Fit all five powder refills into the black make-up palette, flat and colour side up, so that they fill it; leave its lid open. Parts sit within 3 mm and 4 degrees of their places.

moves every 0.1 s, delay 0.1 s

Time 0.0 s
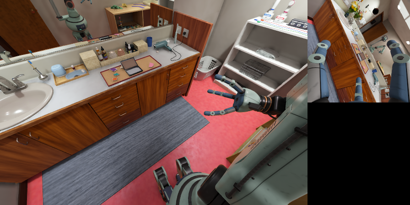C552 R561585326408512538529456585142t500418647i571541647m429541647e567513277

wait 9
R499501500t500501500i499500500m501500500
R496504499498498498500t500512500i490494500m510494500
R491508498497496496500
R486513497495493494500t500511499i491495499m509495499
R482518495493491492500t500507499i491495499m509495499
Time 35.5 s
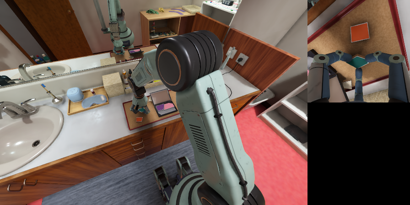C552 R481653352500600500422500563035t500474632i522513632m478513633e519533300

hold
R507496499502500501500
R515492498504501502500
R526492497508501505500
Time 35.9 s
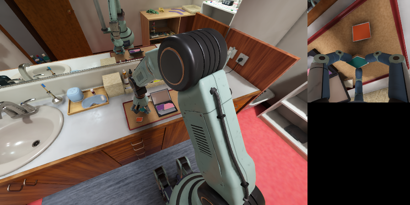C552 R483652351499600502423498563035t500474632i522513632m478513633e520531299

R536494496511501506500
R545496495507502504500
R549499496500502500500
R544502498493502497500
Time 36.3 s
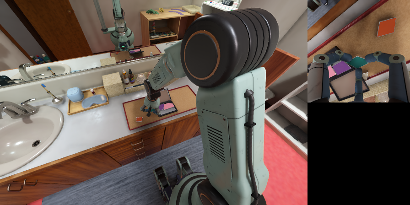C552 R499650351492599513425486564035t500474632i522513632m478513633e530523293

R536504498489502495500
R523506499491501495500
R513506499495500497500
R506504500
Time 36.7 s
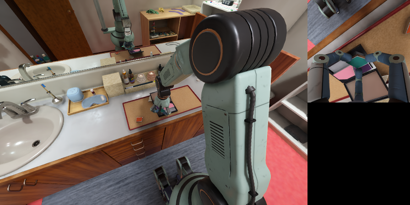C552 R513652350498600501425498567035t500474632i522513632m478513633e534523296

hold
R500500500
hold
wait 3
R499503500
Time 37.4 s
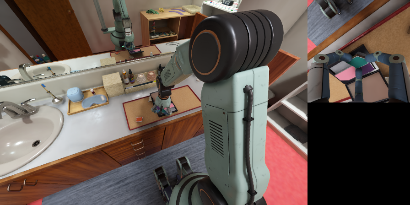C552 R514652350499600500425499567035t500474632i522513632m478513633e534524297

R499505500501499499500
R500505500i499499500m503498498
R500504500
R499502502
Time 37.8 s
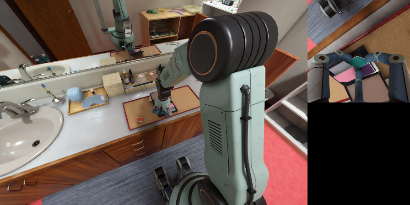C552 R514654350500600501425499566035t500474633i522513632m478513632e533525297

R499501503
R499500502
R500500501501500500500
R500500500502500499500
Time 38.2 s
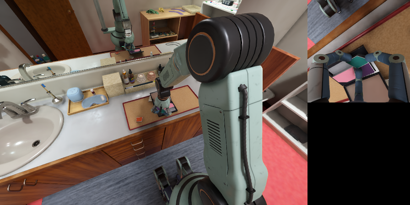C552 R513655350500600501425499566035t500473633i522512632m478513632e533525298

R500500499503500499500
R500501499504500499500
R499501500504500499500
R499501500504500499500
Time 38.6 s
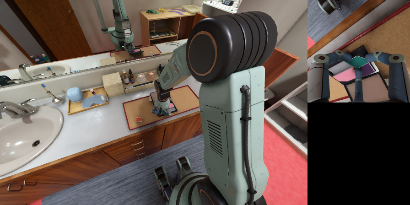C552 R513655350501600506425497566035t500473633i522512632m478513632e533525297

R500501499503500499500
hold
R500500500
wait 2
Rt500501500m501499500
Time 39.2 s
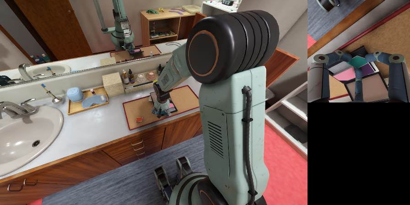C552 R513655350502600509425496566035t500474633i522512632m478513632e533524296

Rt500499500i499500500m501500500
Rt500498500i502501500m498501500
Rt500497500
Rt500498500i503502500
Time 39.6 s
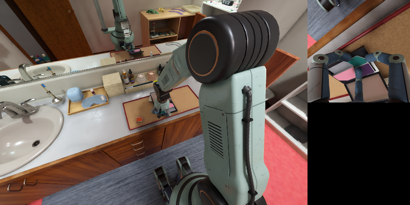C552 R513655350502600509425496566037t500472633i523513632m478513632e533524296

Rm498501500
hold
R500499500
R501496500498500500500t500501500
R501492501495500501500
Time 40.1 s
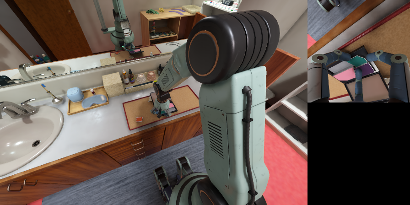C552 R514655350502600508425496566041t500471633i525514633m476514632e533524296

R500491501493500502500
R500494500494500502500
R500496500
hold
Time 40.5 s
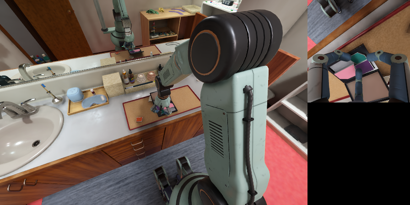C552 R514652350500600500425500566041t500472633i525514633m475514632e534524296

hold
hold
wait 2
R498496501500495498500t500495504i510506510m490506510
R497491502501490496500t500489511i512507513m488507513
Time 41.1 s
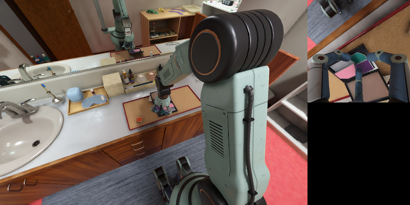C552 R513651350500600500424500565041t500471633i525514633m475515632e534524296

R495490502501483494500t500488511i510506510
R492492503501476492500
R490494504500470489500
R489496505499466487500
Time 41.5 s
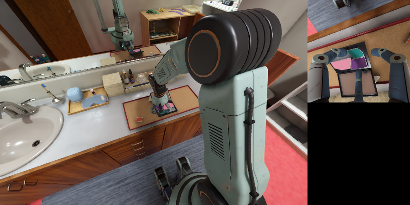C552 R510647352513599504406511534067t500459645i537521645m463521645e530524295

R489497504498466486500
R490498504497467486500t500498500
R491499504496470487500
R492500503496476489500
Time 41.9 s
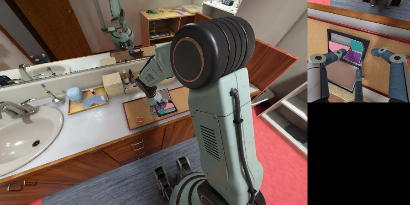C552 R507646353528596510405528490068t500458645i537521645m463521645e526526295

R494499502497483492500
R497500501498490495500
hold
R499500501
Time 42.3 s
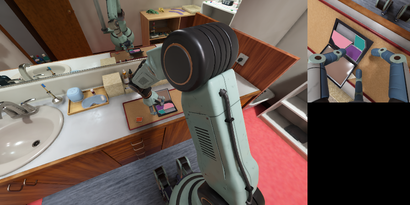C552 R505646354535593513413538467069t500457645i537521645m463521645e522528296

R500500501500500500500
R500500500
hold
hold
R500506499
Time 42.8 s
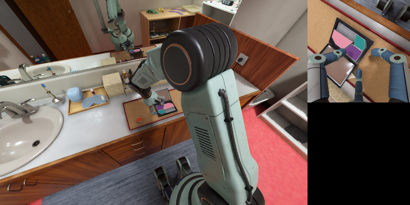C552 R505646354535593513413538467069t500457645i537521645m463521645e521528296

R501513499500500501500
R501515500
R502514500
R505509501
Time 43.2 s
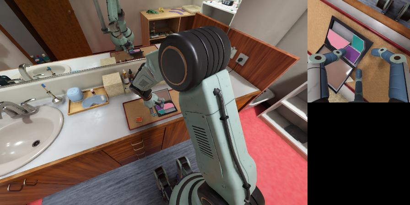C552 R505651354535593513413537467069t500457645i537521645m463521645e520530298

R508504502
R512501504
R516500506
R519500507
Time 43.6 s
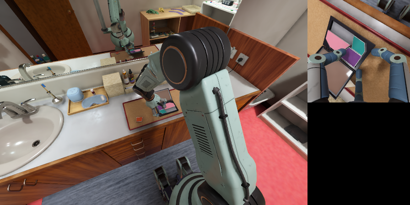C552 R509653356535593513413537467069t500457645i537521645m463522645e521531299

R519500507
R516500506
R511500504
R505500502m499499499
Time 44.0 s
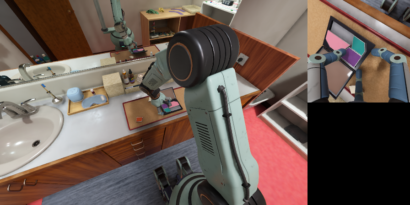C552 R517653359534593513413537467069t500457645i537521645m463522645e524530300

R501500500
R498500499m499499500
R495500498
hold
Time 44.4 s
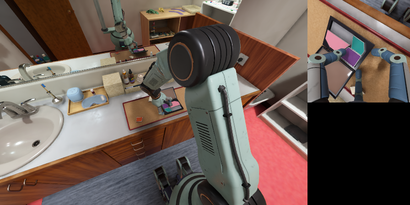C552 R517653358535593513413537467069t500457645i537521645m462521645e525530300

Rm501500500
hold
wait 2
R498492500t500506495i490494488m510494488
R496484501499498501500t500511490
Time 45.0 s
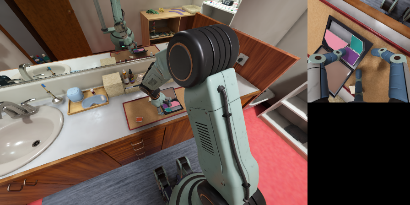C552 R516653358535593513413537467069t500457645i537521645m463521645e524530300

R493481507498490503500t500512492i497498500m503498500
R488482514498482506500t500512494i489494497m511494497
R483486520498473509500t500498500i499499497m502500497
R479491524498467510500t500496499i500500495m500501495
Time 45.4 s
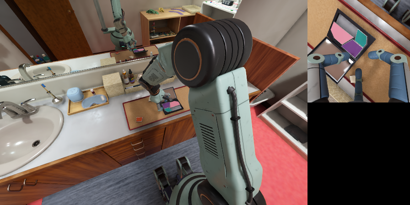C552 R513645361528595516417532454046t500471636i528516639m472516639e527527297

R477496527493465509500t500497497i504502497m496502497
R476501529487465506500m498501499
R479506527485468505500
R482509522486473505500
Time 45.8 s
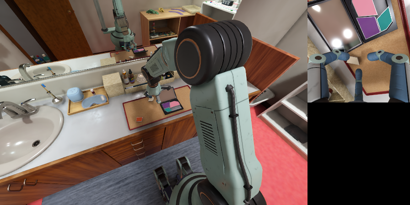C552 R501644374506599511453513413046t500469633i527515633m473515633e527533305

R488510514491482504500
R493512508496489503500
R497508503499495502500
hold
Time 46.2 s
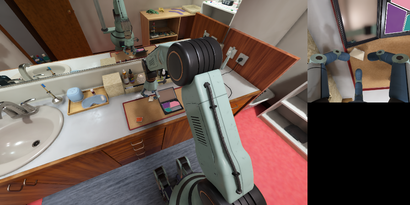C552 R496648379500600500475500403046t500469632i527515633m473515633e525540311

R501500500500500500500
hold
hold
hold
R500508501
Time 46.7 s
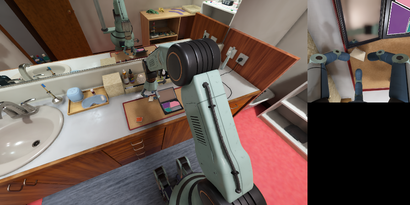C552 R496648379500600500475500403046t500469632i527515633m473515633e525540312

R501515501
R501516501
R501514501
R501512500
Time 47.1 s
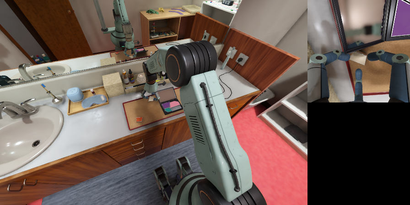C552 R496653380500600500475500403046t500469632i527515633m473515633e525543313

R500509500
R500506500
hold
R500501500
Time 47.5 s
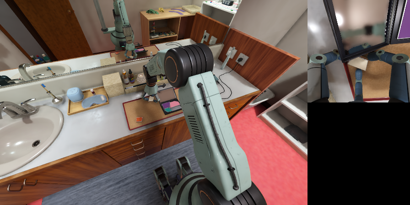C552 R496657380500600500475500403045t500469632i527515633m473515633e524545315

Rt500500501
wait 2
R499501500499499500500t500503501i496498500m505497500
R499502500t500503500
R499502500t500504500i496498500
Rt500505500i496498500m504498500
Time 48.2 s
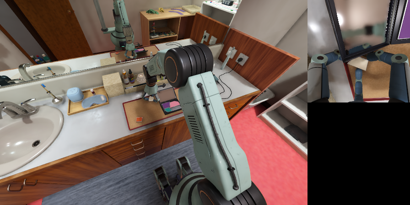C552 R496657380500600500476500403040t500471633i525514633m476514633e524545315

Rt500502500i498499499m502499499
Rt500501499i498499498m502499498
Rm502499498
Ri498499499
R499499500
R499497500
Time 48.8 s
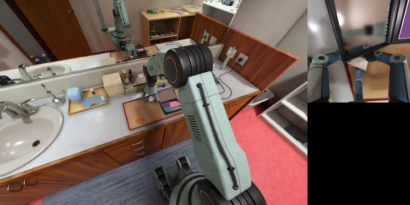C552 R496657380500600500476500403036t500474631i523513632m478512632e524545315

R500494500
R500492500
R500492500
R500493500
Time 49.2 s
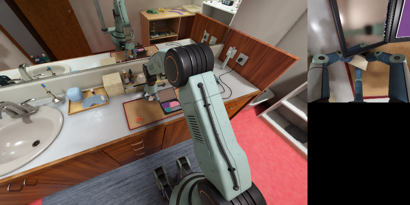C552 R496655380500600500476500403035t500474632i523513632m478512632e524544314

hold
hold
hold
R496498492
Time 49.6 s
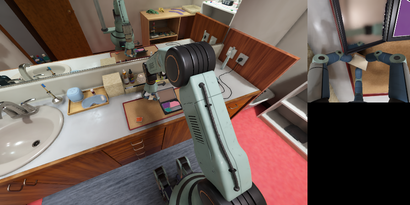C552 R496653380500600500476500403035t500474632i523513632m478512632e525543314

R493496481501501500500
R497493470505507501500
R506490462509515503500
R518491463514522506500
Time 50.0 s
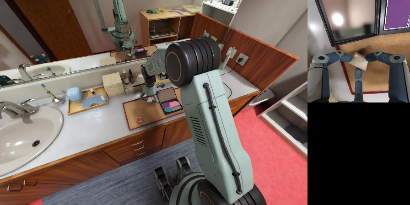C552 R494652372499600503472502404035t500474632i523513632m478512632e525537308

R527494470516526508500
R537496475509531509500
R545497479500535507500
R549499486489533502500
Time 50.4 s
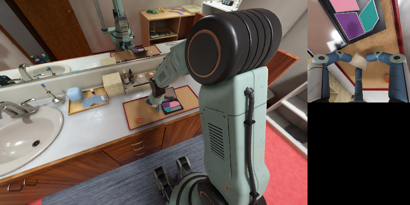C552 R509649358493597523431512429035t500474632i523513632m478512632e535521292

R547501493482528499500
R545504500484522498500
R543507503489517497500
R530509504494509498500
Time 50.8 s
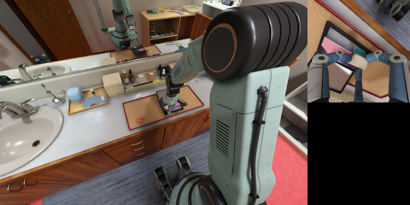C552 R527649355499600506409502458035t500474632i523513632m478512632e539522295

R519509504
R509505503
R502501501
hold
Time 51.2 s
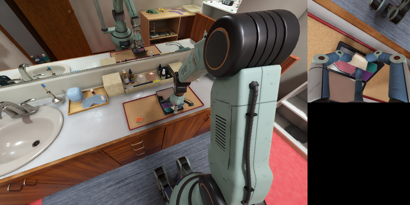C552 R537653357501600500406501465035t500474632i523513632m478512632e542525300

hold
hold
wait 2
R500503501499501500500
R500507502
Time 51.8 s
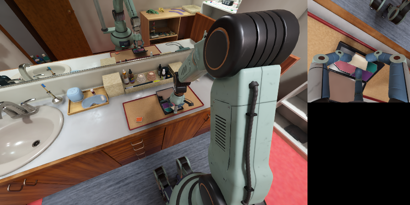C552 R536653357501600501406501465035t500474632i523513632m478512632e542525300

R500506506
R500502509
hold
R499500501
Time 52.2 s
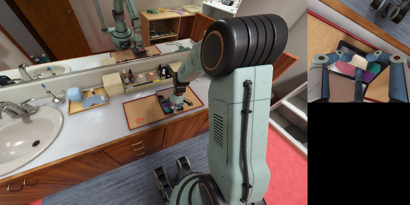C552 R536655359501600500406501466035t500474632i523513632m478512632e542527303

R494500498
R491500497
R493500498
hold
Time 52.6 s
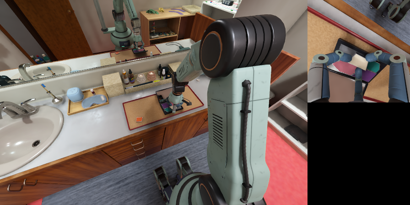C552 R534655359501600500406501466035t500474632i523513632m478512632e541527302

R500500500501500502500
R500500500501500503500
R500500500501500503500
R501501500501500502500
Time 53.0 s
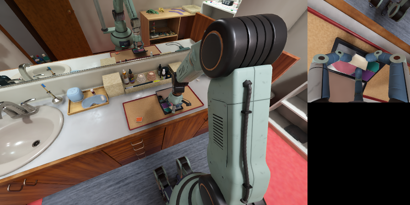C552 R534655359498600501406499466035t500474632i523513632m478512632e541526302

R501501500501500501500
hold
hold
Ri499500500m501500500
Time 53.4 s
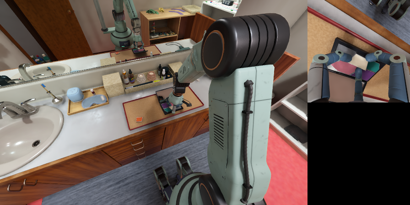C552 R534655359497600502406498466035t500474632i523513632m478512632e541526302

Ri499500500m501500500
Rt500498500i502501500m498501500
hold
Rm497501500
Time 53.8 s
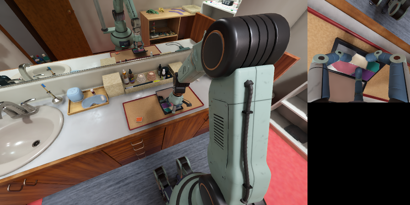C552 R534655359497600502406498466038t500473632i524513632m477513632e541526302

Rm498501500
Rt500499501m499501500
R500499500i500501500
R500496500
R499492500499500498500
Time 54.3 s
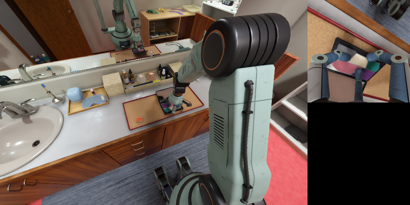C552 R534655359497600502406498466041t500471632i525514632m476514632e541526302

R500491500498500497500
R500494500
R500496500
R500498500500500499500
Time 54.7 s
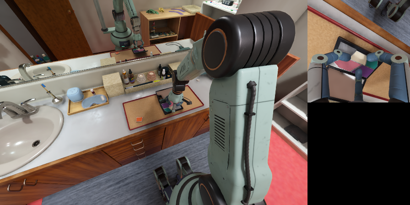C552 R534651359499600500406500466041t500471633i525514632m476514632e541525300

hold
hold
hold
hold
R491498496502502501500t500499500i502501500m498501500
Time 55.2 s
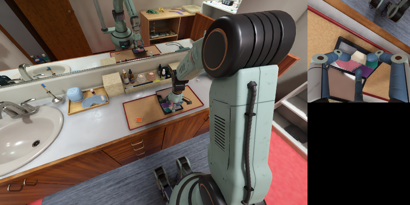C552 R534651359500600500406500466041t500471633i525514632m476514632e541525300

R480496492505503503500
R467495486511505506500
R457496481516506508500t500499500
R453497480515507508500
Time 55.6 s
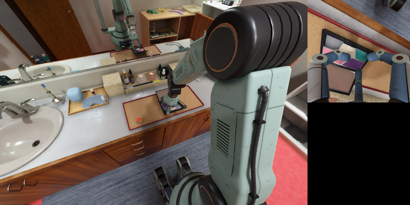C552 R523650354494599512404498472044t500470633i527515632m474515632e539522294

R453498480512507507500
R449499480504507505500
R443499479493508500500
R442500480485508496500
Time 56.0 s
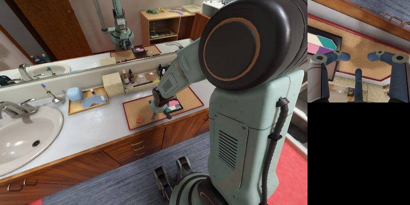C552 R501649345489596524402493481045t500470633i527515632m474515632e535518286

R448499483482508494500
R459499486484506494500
R471500490489504497500
R483500494495503499500
